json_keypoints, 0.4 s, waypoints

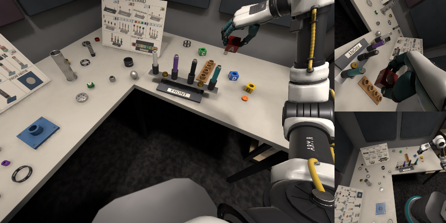R 522 -423 283, 32 -15 -94, 54 84 5, 37, tips 15 19 124, 24 71 125, 6 71 125, -10 43 56, -22 42 51. Base. Head -18 48. Camera 120 -29 542, 55 -20 -81, -31 -95 3
{"arm": {"points": [484.4, -405.5, 395.7, 507.0, -446.8, 281.7, 537.6, -399.3, 284.6], "thumb": [14.5, 19.5, 124.0], "index": [23.7, 71.0, 125.3], "middle": [6.0, 71.1, 125.4], "ring": [-10.0, 42.9, 55.7], "little": [-22.0, 41.6, 50.8]}, "base": [0.0, 0.0, 0.000], "head": [-0.315, 0.839]}

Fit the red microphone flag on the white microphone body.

{"arm": {"points": [563.4, -273.8, 385.6, 585.1, -301.8, 269.0, 611.8, -269.7, 273.9], "thumb": [16.9, 41.0, 119.0], "index": [22.6, 60.4, 123.0], "middle": [5.6, 61.4, 122.3], "ring": [-10.3, 42.3, 55.9], "little": [-21.7, 41.5, 50.7]}}
